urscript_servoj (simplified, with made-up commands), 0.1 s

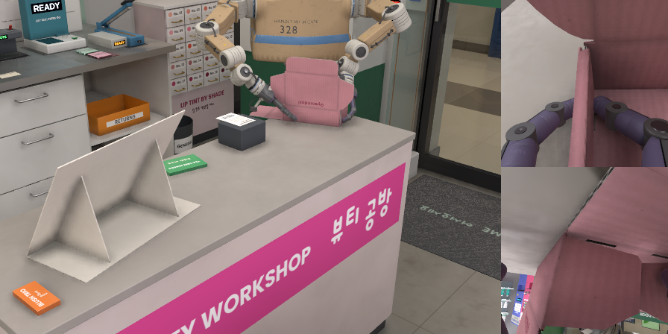R joints 77 29 -88 64 -45 33 -49, 496 -91 28, 3 80 -60, -100 1 -4, 126, tips 0 -81 142, 0 80 143. L joints 94 13 -123 92 -30 -44 -133, 566 82 20, 76 -20 -62, -31 -95 -8, 5, tips 0 15 145, 0 -7 144. Torso joints 483. Base. Camera 2619 -376 775, -91 6 -41, 6 100 0
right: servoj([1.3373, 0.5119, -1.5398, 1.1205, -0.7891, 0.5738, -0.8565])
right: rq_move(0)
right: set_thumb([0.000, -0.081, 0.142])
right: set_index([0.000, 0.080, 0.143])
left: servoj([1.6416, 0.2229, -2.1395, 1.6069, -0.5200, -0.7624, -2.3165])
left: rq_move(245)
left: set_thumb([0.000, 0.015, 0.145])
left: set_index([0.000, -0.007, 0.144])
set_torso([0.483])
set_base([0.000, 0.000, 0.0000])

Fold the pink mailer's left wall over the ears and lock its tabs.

right: servoj([1.3382, 0.5117, -1.5393, 1.1209, -0.7897, 0.5730, -0.8552])
right: set_thumb([0.000, -0.080, 0.143])
left: servoj([1.6216, 0.2109, -2.1590, 1.5957, -0.4906, -0.7880, -2.3312])
left: rq_move(231)
left: set_thumb([0.000, 0.019, 0.145])
left: set_index([0.000, -0.011, 0.144])
set_base([0.000, 0.000, -0.0003])
